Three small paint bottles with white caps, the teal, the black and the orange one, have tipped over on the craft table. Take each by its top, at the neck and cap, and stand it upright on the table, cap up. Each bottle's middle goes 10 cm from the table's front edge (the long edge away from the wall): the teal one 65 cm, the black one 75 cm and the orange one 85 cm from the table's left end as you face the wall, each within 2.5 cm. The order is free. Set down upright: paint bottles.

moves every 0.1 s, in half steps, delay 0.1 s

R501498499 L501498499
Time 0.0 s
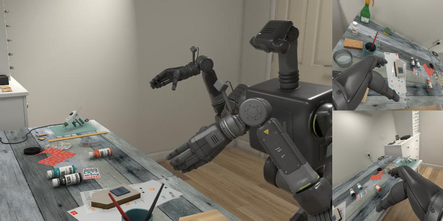C514 R498565635450558436418490556096t515488623i521606624m504606625r487607622l472604602e576611662 L517583478457547577568461562096t515512623i521394624m504394625r487393622l472396602e601608429

Rm500498500
Ri498500500m500481499r500489501l500498501
Ri496500500m500456485r500458494l502476507
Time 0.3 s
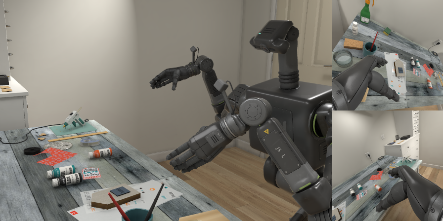C514 R498565635450558436418490556096t515488623i521606624m504605625r487607622l472604602e576611662 L517582478457547577568461562096t515512623i521394624m504394625r487393622l472396602e601608429

Ri495500500m502444462r502436467l506446496
Rm502457456r503447447l507438468
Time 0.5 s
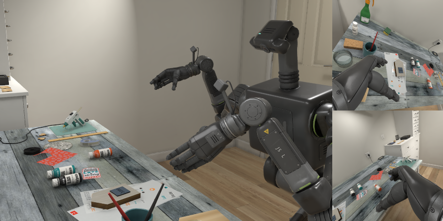C514 R498565635450558436418490556087t515488623i518605624m504574619r487580621l473591608e576611662 L517582478457547577568461562096t515512623i521394624m504394625r487393622l472396602e601608429

Ri498500500m502480467r502475452l504460454
Rm501495486
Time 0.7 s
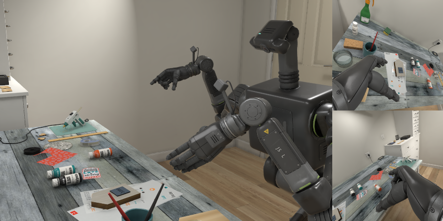C514 R498565635450558436418490556072t515488623i516604624m506546586r490540582l478542588e576611662 L517582478457547577568461562096t515512623i521394624m504394625r487393622l472396602e601608429

Rm500498493l501500485
Ri499499500m500500495r500500498l501500494
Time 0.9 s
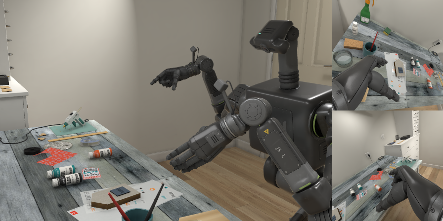C514 R498565635450558436418490556071t515488623i516605624m506543579r490540568l478539564e576611662 L517582478457547577568461562096t515512623i521394624m504394625r487393622l472396602e601608429

R492500494504494504500t500506501i499494501l501500496 L504498496
R478506487509486508500t500511501i500489501 L510494491
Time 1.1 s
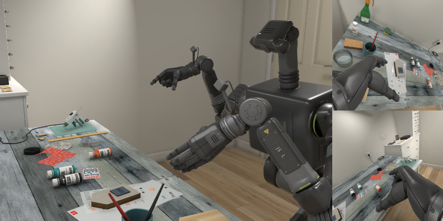C514 R498565635450558436417490555071t515488623i515604624m506543575r490540567l479539562e576611662 L517582478457547577568461562096t515512623i521394624m504394625r487393622l472396602e601608429

R459512481518474514500t500512501i500486501 L519486483
R445518474527464521500t500513500i500487500 L528478475
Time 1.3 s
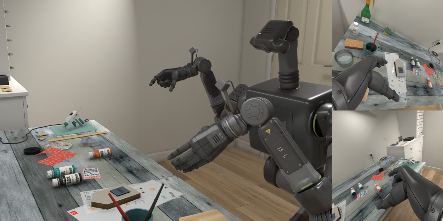C514 R495566633452559435415485550059t515496624i515596625m506543574r490540567l479539560e576612662 L518582477457547577568460562096t515512623i521394624m504394625r487393622l472396602e601608428

R436520471532454527500t500513500i500488500 L539470465
R438520470535450530500t500506500i500495500 L548464457
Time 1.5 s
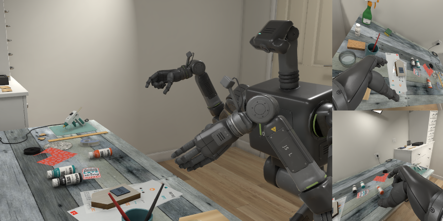C514 R489569631456562435410473535048t515503624i515588625m506543574r490540567l479539560e573613661 L521579475457547577568461562096t515512623i521394624m504394625r487393622l472396602e603607427

R441518473535448530500t500506500i500496500 L555458451
R443518473536448532500t500509500i500491500m500500499r500500499l500500499 L560456447
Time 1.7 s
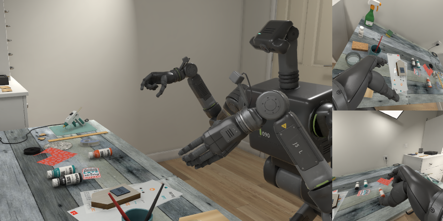C514 R483571628462566435409461514041t515508624i515584625m506543574r490540567l479539560e570613660 L526576470457547577568461562096t515512623i521394624m504394625r487393622l472396602e606605425

R446518473536448532500t500502500i500498500m500500501l501500500 L564454445
R448516474536448532500t500506500i500494500m501500500l500500499 L565450444
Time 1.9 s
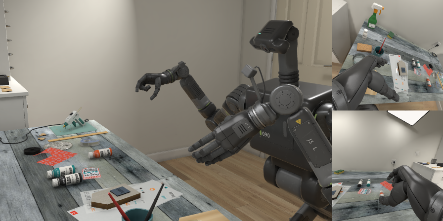C514 R477573625466570437413451492034t515513624i515579625m506543574r490540566l479539559e565612660 L532571465457547577568461562096t515512623i521394624m504394625r487393622l472396602e611603422

R450514475536448532500t500498500i500504500m500500501l500500501 L567450443
R450514475536448532500 L565452444
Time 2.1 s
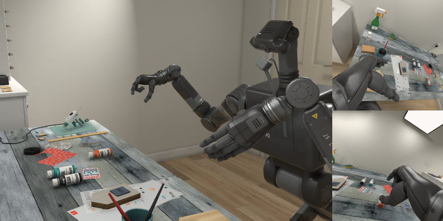C514 R472575623470574440423444470032t515513624i515579625m506543574r490540566l479539559e559610660 L539566459457547577568461562096t515512623i521394624m504394625r487393622l472396602e616600419

R450516475536448532500 L562454447
R452516476536448532500 L557458449e553466482
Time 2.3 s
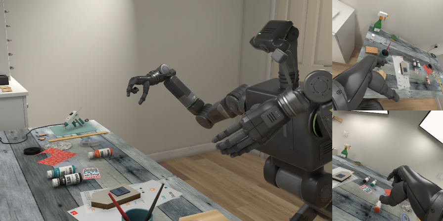C514 R467577620472578444436442449035t515512624i515582625m506543575r490540566l478539560e553606660 L545561454457547577568461562096t515512623i521394624m504394625r487393622l472396602e621597417

R453516475535448530500l501500500 L549464456e556464485
R453514475535448530500 L543468464
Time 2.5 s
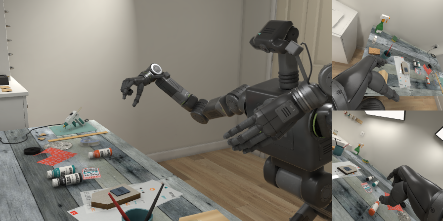C514 R462580618474582449454443432036t515511624i515582625m506543575r490540566l478539560e546600660 L551558449457547577568461562096t515512623i521394624m504394625r487393622l472396602e626594416

R452514473536448532500 L534474472
R452518473536448532500 L522484480e526484496
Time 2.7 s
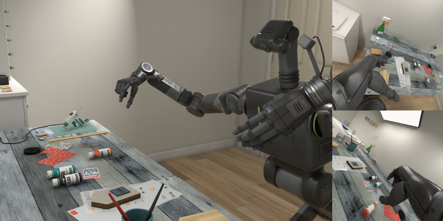C514 R457581616474585455474449418036t515511624i515582625m506543575r490540566l479539560e540592660 L555554446457547577568461562096t515512623i521394624m504394625r487393622l472396602e631591414

R453516475535452530500 L513490488e521486497
R455516476532454527500
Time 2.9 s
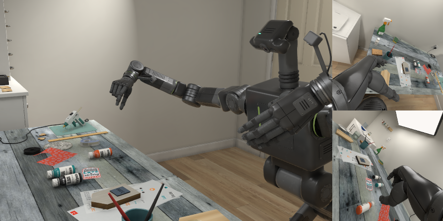C514 R451584613472588461495458409036t515511624i515582625m506543575r490540566l479539560e535581660 L556553444457547577568460562096t515512623i521394624m504394625r487393622l472396602e633589414

R452518476532454527500e442372447
R443520473535450530500e426398421
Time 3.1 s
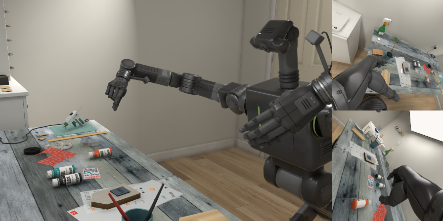C514 R447585611470589466512469406037t515511624i515582625m506543575r490540566l479539560e530566657 L557553444457547577568461562096t515512623i521394624m504394625r487393622l472396602e634588414

R441520467532452530500e417438410
R440520466530454527500e422470404
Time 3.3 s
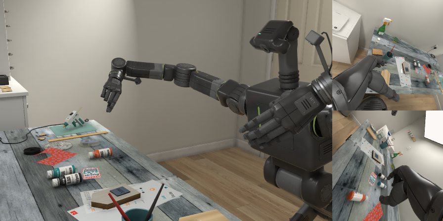C514 R441588609466590472532482407037t515511624i515582625m506543575r490540566l479539560e523555650 L557553444457547577568460562096t515512623i521394624m504394625r487393622l472396602e634589414

R449520470523466520500e431494414
R462518478514480512500e450510435
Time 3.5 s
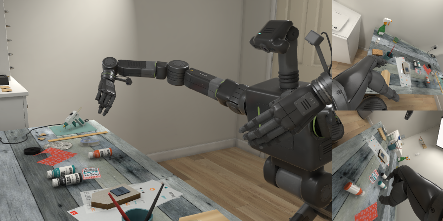C514 R434590605462589475547494412037t515511624i515582625m506543575r490540566l479539560e515552640 L557553444457547577568460562096t515512623i521394624m504394625r487393622l472396602e634588414

R478510490505492506500e471512462
R492502497503498503500e485506484
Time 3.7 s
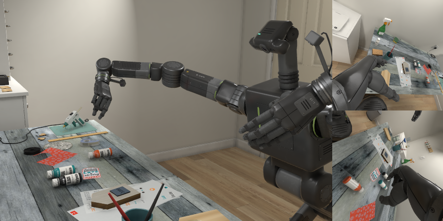C514 R430592603461589476552499414037t515511624i515582625m506543575r490540566l479539560e510552633 L557553444457547577568460562096t515512623i521394624m504394625r487393622l472396602e634589414

hold
hold
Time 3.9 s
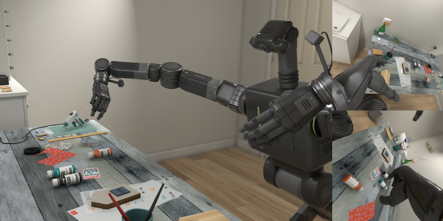C514 R429592603461589476552500415037t515511624i515582625m506543575r490540566l479539560e508553630 L557553444457547577568460562096t515512623i521394624m504394625r487393622l472396602e634588414

hold
hold
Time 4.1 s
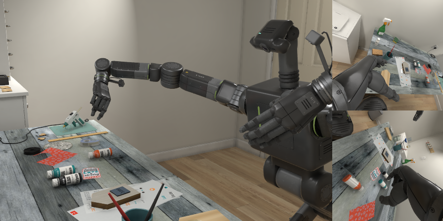C514 R430592603461589476552500415037t515511624i515582625m506543575r490540566l479539560e508553631 L557553444457547577568461562096t515512623i521394624m504394625r487393622l472396602e635588414

hold
R503494500 L504496499
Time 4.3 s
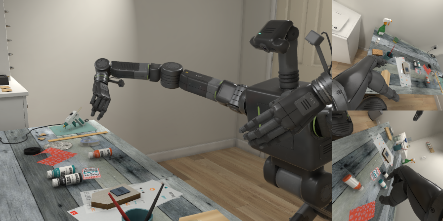C514 R430592603461589476552500414037t515511624i515582625m506543575r490540566l479539560e508553631 L557553444457547577568460562096t515512623i521394624m504394625r487393622l472396602e635588414

R504494502
hold
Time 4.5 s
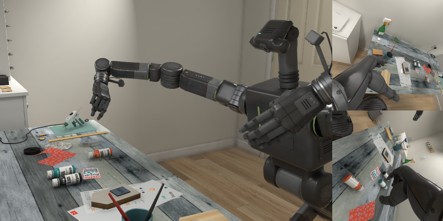C514 R430592603460589476552500414037t515511624i515582625m506543575r490540566l479539560e508553631 L557553444457547577568460562096t515512623i521394624m504394625r487393622l472396602e635588414

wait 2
R501498499 L503500500
R501510499e497516500 L501510499e507506496
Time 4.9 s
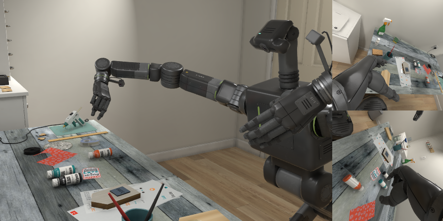C514 R430592603460589476552500414037t515511624i515582625m506543575r490540566l479539560e508553631 L557553444457547577568460562096t515512623i521394624m504394625r487393622l472396602e635588414

R500526497501500499500e494536505 L499528499501500499500e512518492
R500546497e494554511 L497546497e512532489
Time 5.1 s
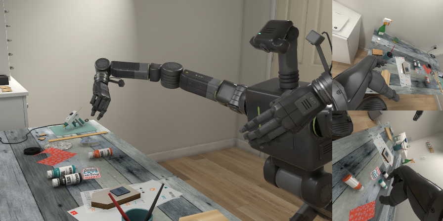C514 R430593603460589476552500414037t515511624i515582625m506543575r490540566l479539560e508554631 L557553444457547577568461562096t515512623i521394624m504394625r487393622l472396602e635589414

R500554497e496560514 L497554497e515542489
R500556500e498560515 L500556497e515544489
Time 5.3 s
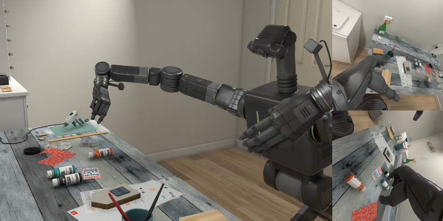C514 R429598603461589477552500414037t515511624i515582625m506543575r490540566l479539560e508559632 L556558443457547577567459562096t515512623i521394624m504394625r487393622l472396602e637592413

R503548500500500500500e496560514 L503550500500500500500e509544489
R503542500e497558511 L503544500e501542489
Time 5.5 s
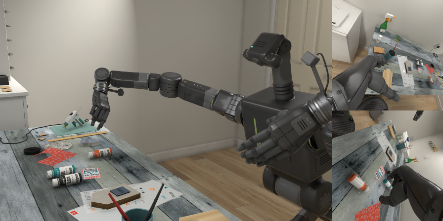C514 R429604603461589477552500414037t515511624i515582625m506543575r490540566l479539560e507565634 L556565443457547577567459562096t515512623i521394624m504394625r487393622l472396602e638597412

R503540500e497556511 L503542500e499540490
R503538500e498554510 L503538500e499538490
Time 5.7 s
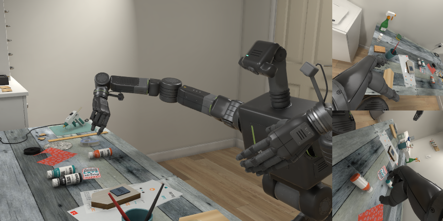C514 R429609603462589477552500414037t515511624i515582625m506543575r490540566l479539560e507572635 L556570443457547577567459562096t515512623i521394624m504394625r487393622l472396602e639601410

R504534502e498554510 L504536502e501538489
R504534502e497556508 L506536500e499538487
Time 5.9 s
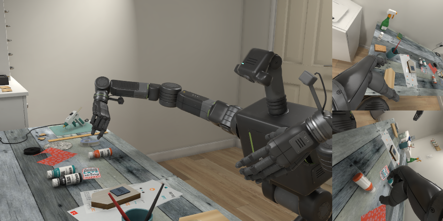C514 R429614603462589477552500414037t515511624i515582625m506543575r490540566l479539560e507577637 L556574443458547577567459562096t515512623i521394624m504394625r487393622l472396602e639605409

R506530500e497560508 L506532500e494540487
R506516500499500501500e498554507 L508520503500500503500e488532487
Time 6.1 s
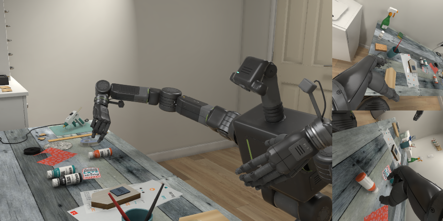C514 R429617603461589477552500414037t515511624i515582625m506543575r490540566l479539560e507583638 L556578443457547577567459562096t515512623i521394624m504394625r487393622l472396602e639609408

R507498502497500503500 L510502505e493512493
Le500502497
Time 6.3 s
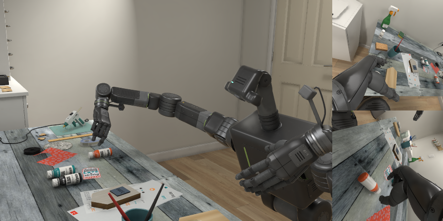C514 R429620603461589477552500414037t515511624i515582625m506543575r490540566l479539560e507589639 L556581443457547577567460562096t515512623i521394624m504394625r487393622l472396602e638612407

R504490502
hold
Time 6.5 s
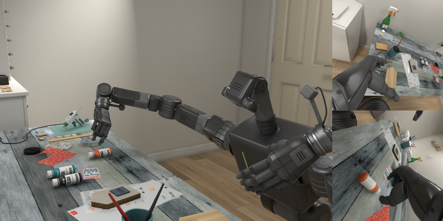C514 R430619603460589476552500414037t515511624i515582625m506543575r490540566l479539560e507590639 L557580444457547577568460562096t515512623i521394624m504394625r487393622l472396602e638612406

hold
hold
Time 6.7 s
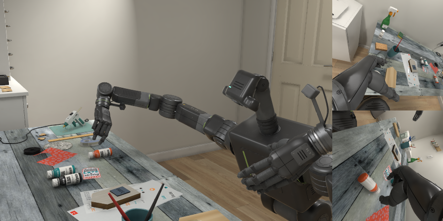C514 R430619603460589476552500414037t515511624i515582625m506543575r490540566l479539560e507590639 L557580444457547577568460562096t515512623i521394624m504394625r487393622l472396602e638612407

R493524495t500505500i500495500
R486548491500502500500 L503498500
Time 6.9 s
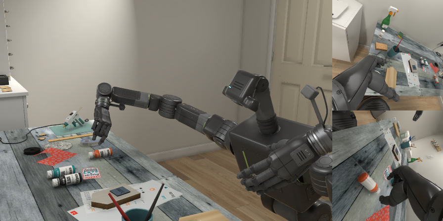C514 R430619603461589476552500414037t515511624i515582625m506543575r490540566l479539560e507590639 L557580444457547577568460562096t515512623i521394624m504394625r487393622l472396602e638612407

R481564490i500495500
R479558489t500504500i500495500
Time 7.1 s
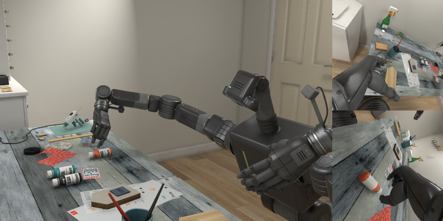C514 R428624602461589476551500414032t515514624i515579625m506543575r490540566l479539560e506591638 L557580444457547577568460562096t515512623i521394624m504394625r487393622l472396602e638612407

R484544491t500504500i500495500
R491528492i500495500
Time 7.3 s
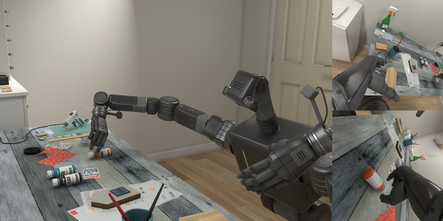C514 R426630601461589476551500414029t515516624i515577625m506543575r490540566l479539560e505592637 L557580444457547577568460562096t515512623i521394624m504394625r487393622l472396602e638612407

R496514496t500504500i500495500
R497506497t500504500i500495500
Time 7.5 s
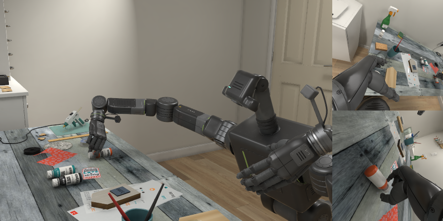C514 R425634601461589476551500414025t515519624i515574625m506543575r490540566l479539560e504592636 L557580444457547577568460562096t515512623i521394624m504394625r487393622l472396602e638612407

R500502497t500504500i500495500
Rt500504500i500495500
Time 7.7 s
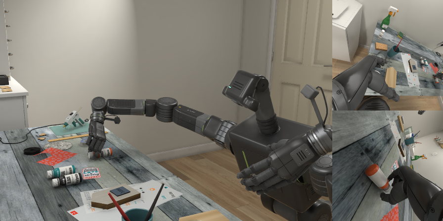C514 R424635600461589476551500414021t516521624i515571625m506543575r490540566l479539560e503593635 L557580444457547577568460562096t515512623i521394624m504394625r487393622l472396602e638612407

R503498500t500504500i500495500
Rt500504500i500495500
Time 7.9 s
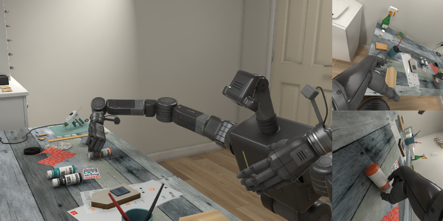C514 R424635600461589476551500414018t516523624i515568625m506543575r490540566l479539560e503593635 L557580444457547577568460562096t515512623i521394624m504394625r487393622l472396602e638612407

Rt499505500i500495500
Rt499505500i500495500
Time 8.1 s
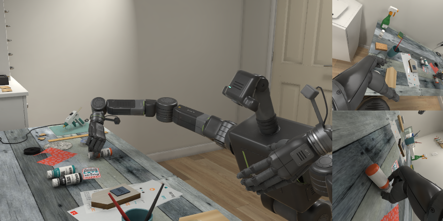C514 R424635600460589476551500414014t516525624i516565626m506543575r490540566l479539560e503593635 L557580444457547577568460562096t515512623i521394624m504394625r487393622l472396602e638612407

Rt500501500i500498500
Rt500503499i500496499m500500498r500501499l500500498
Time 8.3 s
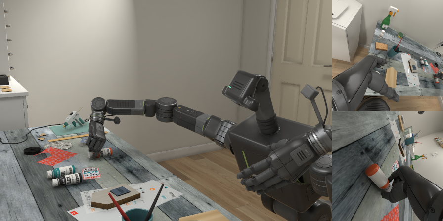C514 R424635600461589476551500414012t515527625i515564626m506543575r490540566l479539560e503593635 L557580444457547577568460562096t515512623i521394624m504394625r487393622l472396602e638612407

Rm500500497r500501498
Rt500506499i500494499l500500498
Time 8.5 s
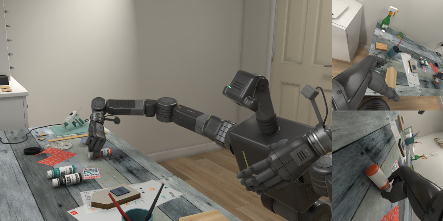C514 R424635600461589476551500414012t515526625i515564626m506543574r490540566l479539560e503593635 L557580444457547577568460562096t515512623i521394624m504394625r487393622l472396602e638612407

R503492500m500500497r500500498l500501498
R504486502501500499500
